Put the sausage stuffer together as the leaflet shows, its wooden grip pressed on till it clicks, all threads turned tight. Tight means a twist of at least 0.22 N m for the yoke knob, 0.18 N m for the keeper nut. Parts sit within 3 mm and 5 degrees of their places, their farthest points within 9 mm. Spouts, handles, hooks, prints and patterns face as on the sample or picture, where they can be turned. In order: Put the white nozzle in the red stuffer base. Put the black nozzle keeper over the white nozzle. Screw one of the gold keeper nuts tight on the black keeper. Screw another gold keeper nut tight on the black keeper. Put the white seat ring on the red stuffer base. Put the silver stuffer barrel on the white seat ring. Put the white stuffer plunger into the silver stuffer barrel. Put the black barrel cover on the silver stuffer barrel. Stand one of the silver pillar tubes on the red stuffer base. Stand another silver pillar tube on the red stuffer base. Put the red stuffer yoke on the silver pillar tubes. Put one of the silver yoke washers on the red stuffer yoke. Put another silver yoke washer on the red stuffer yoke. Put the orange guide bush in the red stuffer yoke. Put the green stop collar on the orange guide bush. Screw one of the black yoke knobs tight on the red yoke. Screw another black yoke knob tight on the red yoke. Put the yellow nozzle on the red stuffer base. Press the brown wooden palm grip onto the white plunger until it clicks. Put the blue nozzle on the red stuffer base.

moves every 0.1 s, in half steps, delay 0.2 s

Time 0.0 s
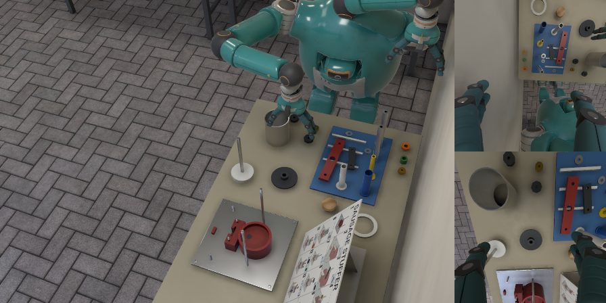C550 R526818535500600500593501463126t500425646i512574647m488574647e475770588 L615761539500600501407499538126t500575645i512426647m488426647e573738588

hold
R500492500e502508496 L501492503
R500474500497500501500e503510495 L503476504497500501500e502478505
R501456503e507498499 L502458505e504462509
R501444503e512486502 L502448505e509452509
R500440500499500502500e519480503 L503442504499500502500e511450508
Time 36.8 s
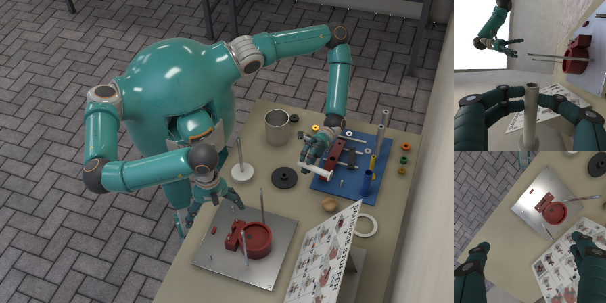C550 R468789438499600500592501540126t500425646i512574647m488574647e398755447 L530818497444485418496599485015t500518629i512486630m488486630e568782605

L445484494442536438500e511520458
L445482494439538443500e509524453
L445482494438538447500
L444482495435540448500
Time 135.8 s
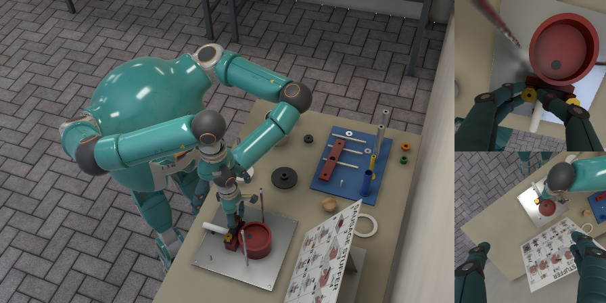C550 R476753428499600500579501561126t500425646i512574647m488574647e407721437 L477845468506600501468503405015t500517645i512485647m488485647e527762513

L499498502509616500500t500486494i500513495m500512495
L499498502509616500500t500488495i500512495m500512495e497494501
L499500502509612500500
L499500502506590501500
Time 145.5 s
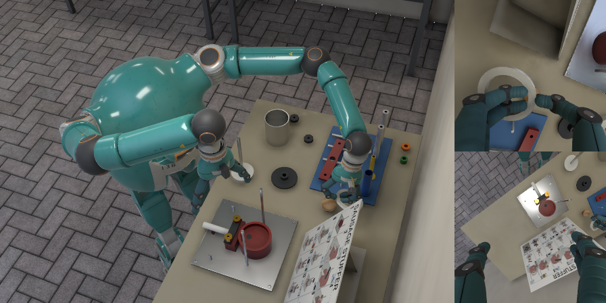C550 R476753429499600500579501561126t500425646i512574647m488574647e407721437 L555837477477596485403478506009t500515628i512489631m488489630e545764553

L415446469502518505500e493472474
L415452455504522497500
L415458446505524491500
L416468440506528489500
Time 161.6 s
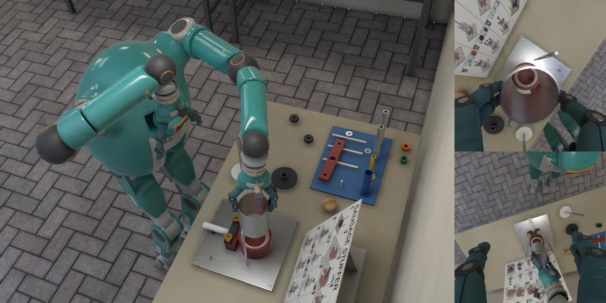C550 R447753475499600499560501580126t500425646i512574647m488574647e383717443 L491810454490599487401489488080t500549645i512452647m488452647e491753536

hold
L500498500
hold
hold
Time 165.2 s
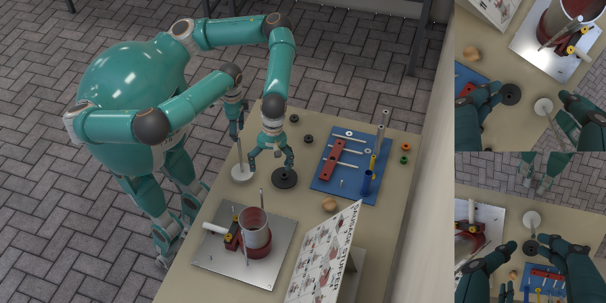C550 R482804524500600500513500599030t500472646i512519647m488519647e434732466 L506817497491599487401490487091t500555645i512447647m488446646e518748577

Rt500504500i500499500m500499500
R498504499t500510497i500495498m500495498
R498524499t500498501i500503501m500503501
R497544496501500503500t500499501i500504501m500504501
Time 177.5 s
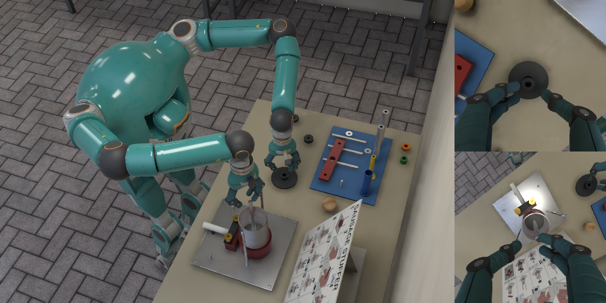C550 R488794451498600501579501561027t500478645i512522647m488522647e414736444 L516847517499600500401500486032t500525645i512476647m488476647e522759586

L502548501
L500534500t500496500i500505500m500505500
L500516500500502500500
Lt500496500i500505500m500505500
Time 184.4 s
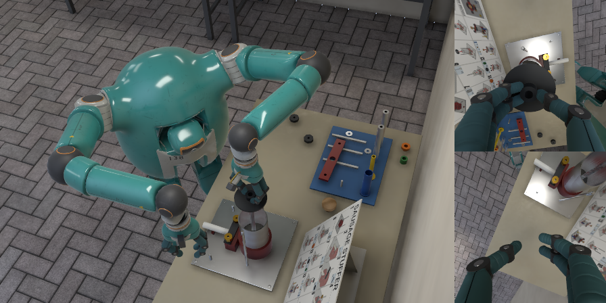C550 R451790410499600502599501514027t500478645i512522647m488521647e384735441 L491791454500600500420500560018t500517644i512481646m488483646e539733511

L498506499
L498506499501500498500
L500508500
L500510500
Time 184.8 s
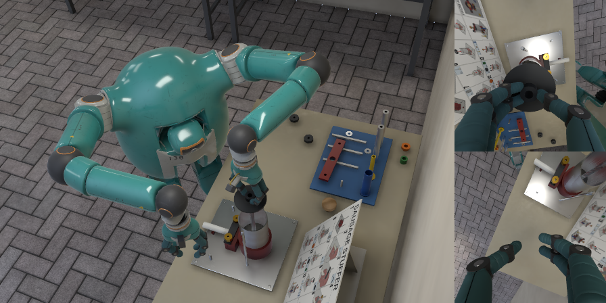C550 R451790410499600502599501514027t500478645i512522647m488521647e384735441 L490792454501600500420501560018t500518645i512482646m488484646e538734511

L500510500
L500510500
L500506500
hold
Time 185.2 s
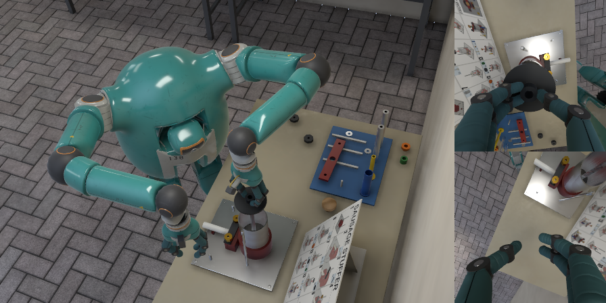C550 R451790410499600502599501514027t500478645i512522647m488521647e384735441 L490794454501600500420501560018t500518645i512482646m488484646e538734510

L500500500
hold
L500504500
L500522500
L500544500
L500556500501500498500
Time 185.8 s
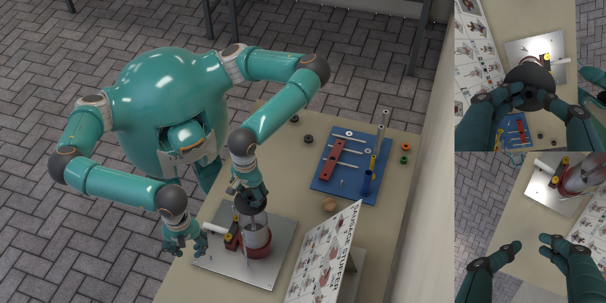C550 R451790410499600502599501514027t500478645i512522647m488521647e384735441 L490795454501600500420501560018t500518645i512482646m488484646e539735510

L500562500e503522490
L500562500e502520492
L502558501
L500544500
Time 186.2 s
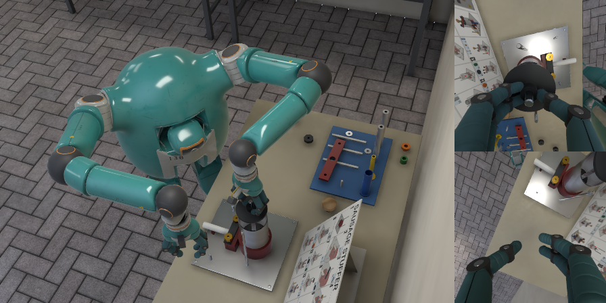C550 R451790410499600502599501514027t500478645i512522647m488521647e384735441 L490807454502600501420501560018t500518645i512482646m488484646e539740508

L500530500
L500512500
hold
hold
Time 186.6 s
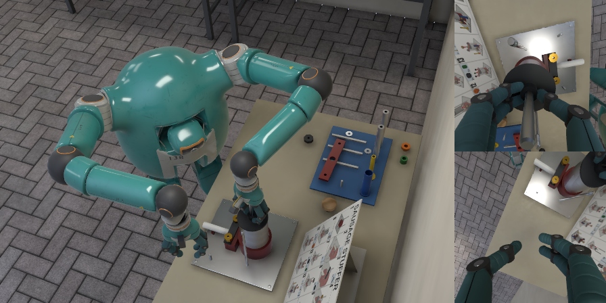C550 R451790410499600502599501514027t500478645i512522647m488521647e384735441 L490817454502600501420501560018t500518645i512482646m488484646e540744507

L500502500
Lt500489496i500508498m500510496
Lt500496499i500503499m500504499
Lt500501500i500499500m500499500
Lt500502500i500498500m500498500
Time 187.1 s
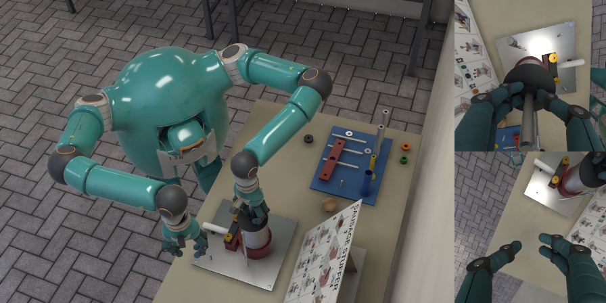C550 R451790410499600502599501514027t500478645i512522647m488521647e384735441 L490817454502600501420501560018t500518645i512481646m488484646e540744507

L500498500t500503500i500497500m500497500
L500474500t500505500i500496500m500496500
L500442500t500505500i500496500m500494500
L500414500i500498500m500496500
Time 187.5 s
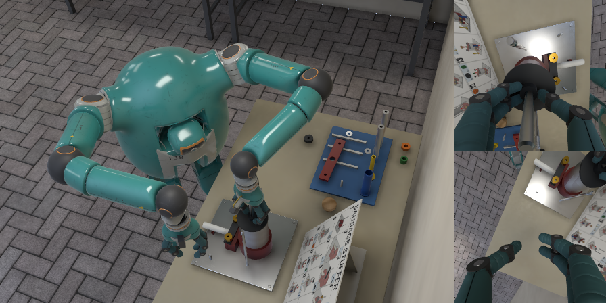C550 R451790410499600502599501514027t500478645i512522647m488521647e384735441 L490816454502600501420501560024t500520645i512478646m488481647e540744507

L503404504500498500500
L522414518500490500500t500501501m500499500
L544432537502482501500e525466551
L564452554502476501500e540474571
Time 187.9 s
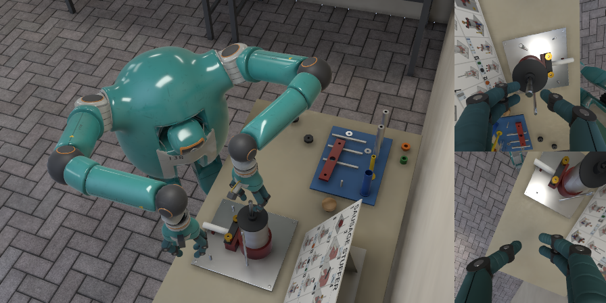C550 R451790410499600502599501514027t500478645i512522647m488521647e384735441 L491798455502600500419501559032t500525645i512476646m488476647e539737510

L573470563500472500500t500496500i500503500m500504500e546486581
L578482566500470500500t500497499i500501500m500503499e547496586
L580492567501468498500t500491497i500506499m500507498e544502589
L580502567503468499500t500498500i500501500m500501500e541510589
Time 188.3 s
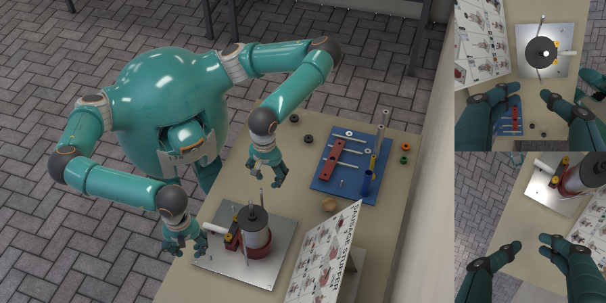C550 R451790410499600501599501514027t500478645i512522647m488521647e384735441 L506788466502600500410501543029t500523646i512477646m488477647e547732524

L580496567500470500500t500494498i500505499m500505499e533510592
L580502567501470498500t500502501i500500501m500499501e528516589
L582500568501470498500i500500501e521516590
L582502568500470500500e514518589
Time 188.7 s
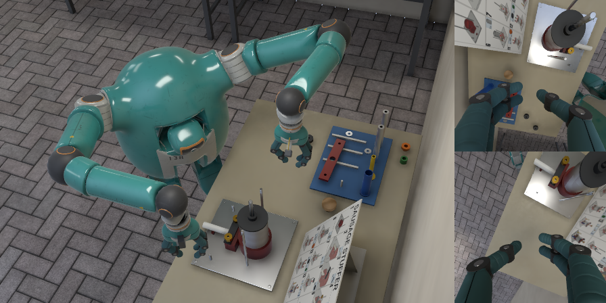C550 R451790410499600502599501514027t500478645i512522647m488521647e384735441 L524788481502600501402501520019t500518644i512481646m488482646e557733544

L580500567500470500500t500502501
L580498567501470498500
L579500569501470498500
L580500567501470498500
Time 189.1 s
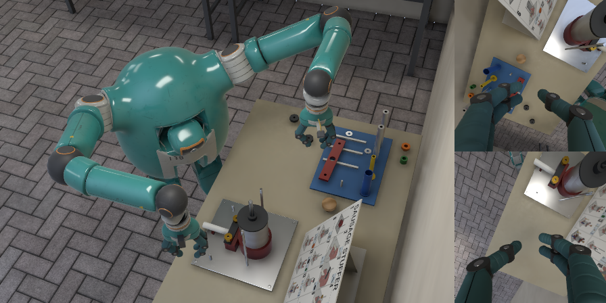C550 R451790410499600501599501514027t500478645i512522647m488521647e384735441 L542788495502600501400502497024t500521645i512480647m488480646e560738564

L580500567501470498500
L580502567501470498500
L580502567501470498500
L580500567500470500500
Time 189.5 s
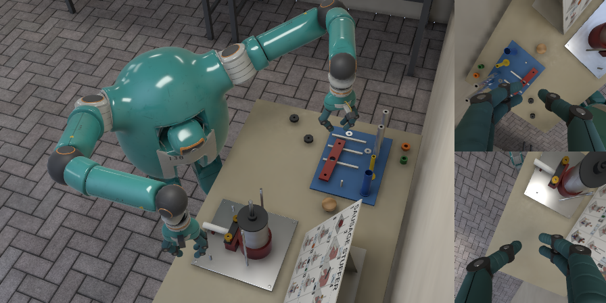C550 R451790410499600502599501514027t500478645i512522647m488521647e384735441 L560788510502600502403502474024t500521646i512480647m488480646e560743581

L580502567500470500500
L580508567501468498500
L580516567501468498500e489516533
L575530564501468498500
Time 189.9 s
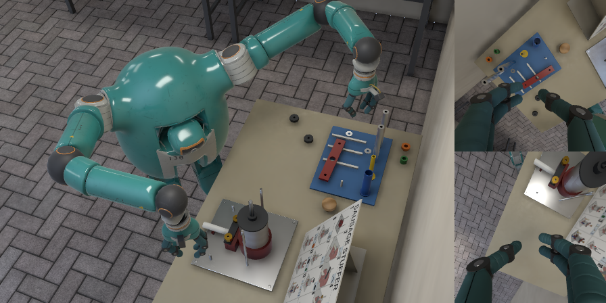C550 R451790410499600502599501514027t500478645i512522647m488521647e384735441 L578788525501600502412502452024t500521646i512480647m488480646e557746593

L570544560501468498500
L566560555501468498500
L558566549499470497500
L543556538501476498500
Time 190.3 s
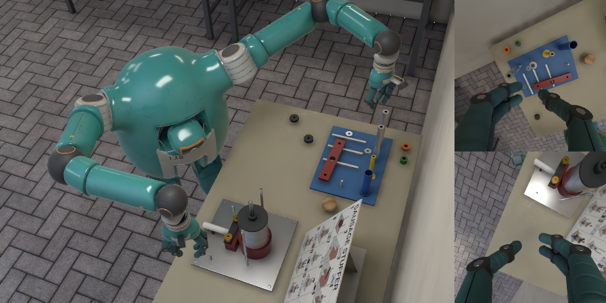C550 R451790410499600502599501514027t500478645i512522647m488521647e384735441 L594796538501600503427503432024t500521646i512480647m488480646e555749599

L530542525501482498500
L517524511
hold
hold
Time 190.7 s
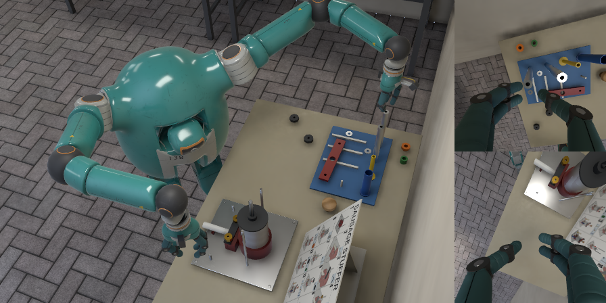C550 R451790410499600502599501514027t500478645i512522647m488521647e384735441 L603807545501600503439503421024t500521646i512480647m488480647e554749601

hold
L498522499
L496546498499500497500
L497552501
L499544502t500496500i500504500m500504500
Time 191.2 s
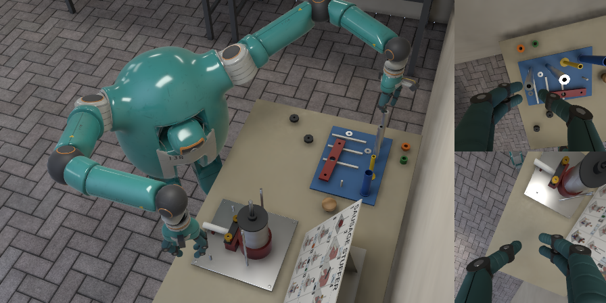C550 R451790410499600502599501514027t500478645i512522647m488521647e384735441 L603809545502600503439503421024t500521646i512480647m488480646e554749601

L500526500t500495500i500505500m500505500
Lt500495500i500505500m500505500
Lt500495500i500505500m500505500
Lt500495500i500505500m500505500
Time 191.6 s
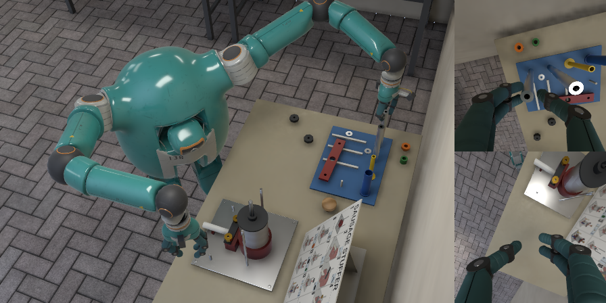C550 R451790410499600502599501514027t500478645i512522647m488521647e384735441 L603819545503600503439504421019t500518646i512482647m488483647e554749601

Lt500495500i500506500m500505500
Lt500496499i500503499m500503499
Lt500489495i500508496m500508496
Lt500482490i500513493m500514493
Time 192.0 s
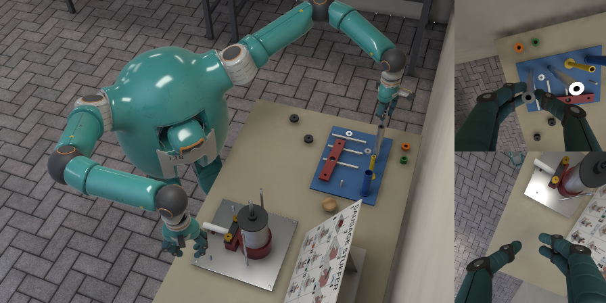C550 R451790410499600502599501514027t500478645i512522647m488521647e384735441 L603819545503600503439504421011t500514646i512487647m488487647e554749601

Lt500480489i500515493m500515493
L500500500m500516493
Lt500481491i500515494
hold
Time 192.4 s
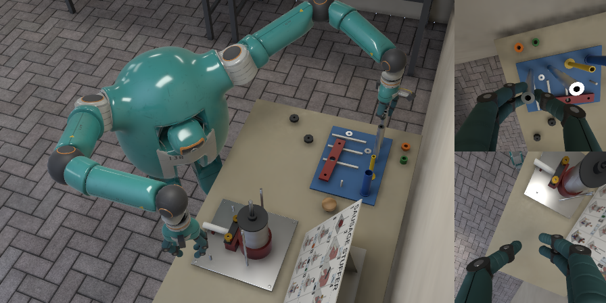C550 R451790410499600502599501514027t500478645i512522647m488521647e384735441 L603819545503600503439504421007t500512645i512488646m488488646e554749601

L500494500
L500472500e501508503
L496448498
L481436492500506500500
L462434487500514500500
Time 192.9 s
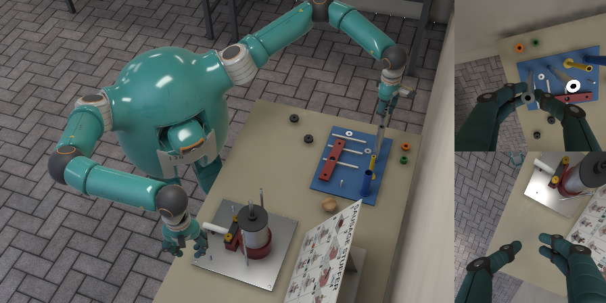C550 R451790410499600502599501514027t500478645i512522647m488521647e384735441 L603815545503600503439504421007t500512645i512488646m488488646e554750601

L440436477499524502500
L422440468501530503500
L414444466502534501500
L413444468500534500500e500504500
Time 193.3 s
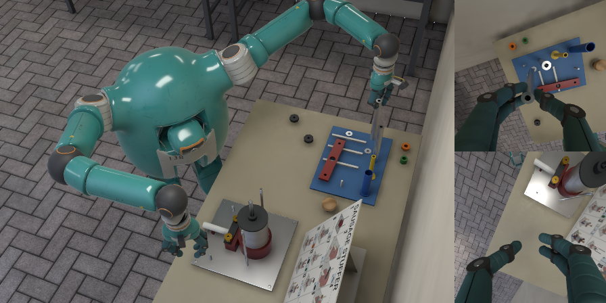C550 R451790410499600502599501514027t500478645i512522647m488521647e384735441 L593800542503600502429504430007t500512645i512488646m488488646e552750604

L414442466499534502500e506506492
L414442466501534503500
L414442466501532503500
L414444466499532502500
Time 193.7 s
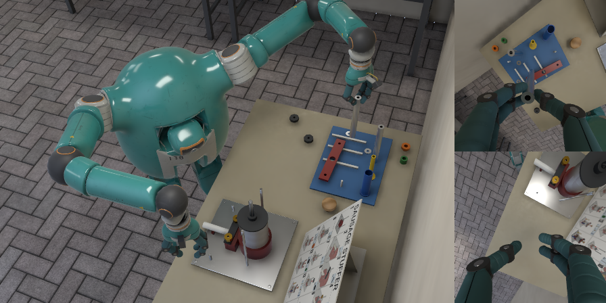C550 R451790410499600502599501514027t500478645i512522647m488521647e384735441 L574788535504600501413504450007t500512645i512488646m488488646e552750604

L414444466499534502500
L413444463501534503500
L414450457501534503500
L416456449500534500500
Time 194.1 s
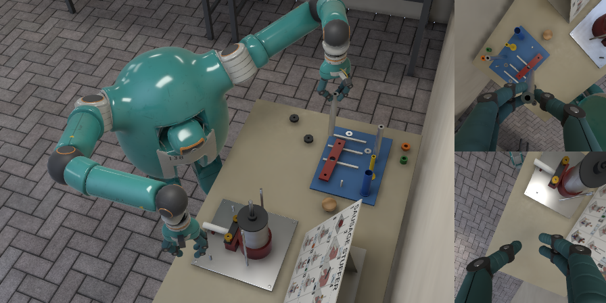C550 R451790410499600502599501514027t500478645i512522647m488521647e384735441 L554776528504600501404504474007t500512645i512488646m488488646e555747598

L418466441500536500500
L421474431499536502500
L426484422499534502500e502456411
L430492418499532502500
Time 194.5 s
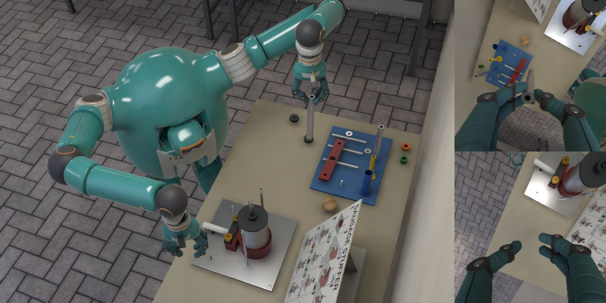C550 R451790410499600502599501514027t500478645i512522647m488521647e384735441 L536767517505600500400505501007t500512645i512488646m488488646e558740583

L433496417500532500500
L433498417500534500500
L431498416499534502500
L432498415499534502500e470474403
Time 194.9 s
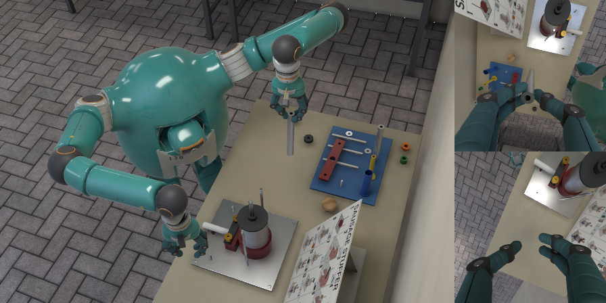C550 R451790410499600502599501514027t500478645i512522647m488521647e384735441 L520765499504600499404504526007t500512645i512488646m488488646e558731561

L434498415500532500500e463476406
L436496419498532499500e460484409
L443498432498528499500e465492425
L457500448499520502500e472496447
